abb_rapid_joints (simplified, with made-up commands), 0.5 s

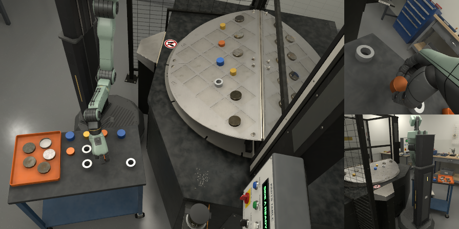R joints 72 14 93 13 -72 -21, 323 -534 790, 0 0 -100, 63 -77 0, 37, tips 19 27 148, 32 83 150, 8 83 149, -13 50 70. Torso joints 624. Base. Camera 842 -1142 2292, -15 56 -81, 92 39 9
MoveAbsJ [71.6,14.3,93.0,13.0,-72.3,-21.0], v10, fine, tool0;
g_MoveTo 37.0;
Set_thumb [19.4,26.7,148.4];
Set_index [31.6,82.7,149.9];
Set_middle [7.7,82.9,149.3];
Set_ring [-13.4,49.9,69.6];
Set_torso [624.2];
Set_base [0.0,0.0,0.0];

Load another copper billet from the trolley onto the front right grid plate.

MoveAbsJ [62.5,11.3,106.2,13.5,-80.8,-17.0], v300, fine, tool0;
g_MoveTo 22.5;
Set_thumb [23.4,62.3,136.4];
Set_index [28.8,62.9,144.0];
Set_middle [7.1,66.1,142.6];
Set_ring [-13.4,50.7,68.0];
Set_base [0.0,0.1,0.0];
